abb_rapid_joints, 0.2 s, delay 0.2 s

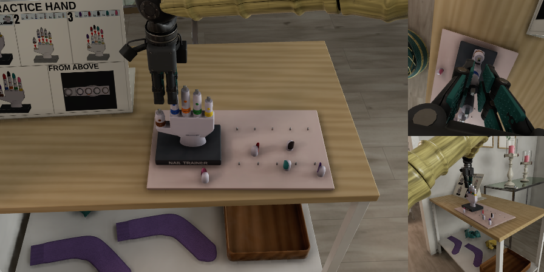R joints 123 13 52 76 -49 -74 -20, 859 2 195, -1 2 -100, 91 -42 -1, 17. Torso joints 483. Camera 156 228 869, 61 -27 -74, -42 -91 -1
MoveAbsJ [123.3,13.5,51.9,75.7,-48.9,-73.9,-20.3], vmax, fine, tool0;
g_MoveTo 16.9;
Set_torso [482.7];

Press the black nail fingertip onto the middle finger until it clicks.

MoveAbsJ [123.5,13.4,52.0,75.4,-48.8,-74.3,-20.5], vmax, fine, tool0;
g_MoveTo 26.9;
